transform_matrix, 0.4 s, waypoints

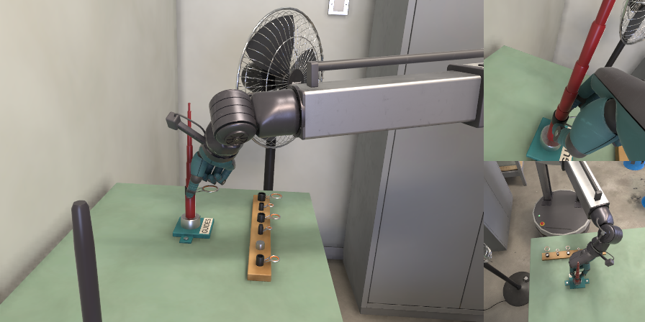R 838 230 90, 39 6 -92, 15 -99 0, 0, tips 15 39 120, 15 69 122, 7 32 69, -8 28 64, -17 31 57. Camera 560 912 404, 24 -92 -32, -96 -26 3
matrix: 0.908 0.147 0.393 0.838 0.136 -0.989 0.057 0.230 0.397 0.002 -0.918 0.090; gripper: 0.000; thumb: 0.015 0.039 0.120; index: 0.015 0.069 0.122; middle: 0.007 0.032 0.069; ring: -0.008 0.028 0.064; little: -0.017 0.031 0.057

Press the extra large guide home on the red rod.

matrix: 0.909 0.148 0.389 0.839 0.134 -0.989 0.062 0.228 0.394 -0.004 -0.919 0.090; thumb: 0.018 0.049 0.117; index: 0.016 0.060 0.122; middle: 0.007 0.032 0.070; ring: -0.008 0.029 0.063; little: -0.016 0.031 0.057
